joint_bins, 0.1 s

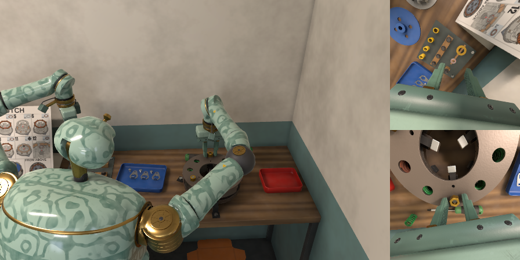R joints 122 35 -98 72 -117 116 151, 636 -249 114, 0 0 -100, -45 89 0, 30. L joints 142 52 -102 103 -110 125 -40, 502 268 200, 1 0 -100, 73 68 0, 44. Torso joints 171. Base. Camera -512 -495 991, 81 22 -55, 27 -96 2

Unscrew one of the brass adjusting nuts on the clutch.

128 128 128 128 128 128 127 1 128 128 128 128 128 128 128 102 128 128 128 128
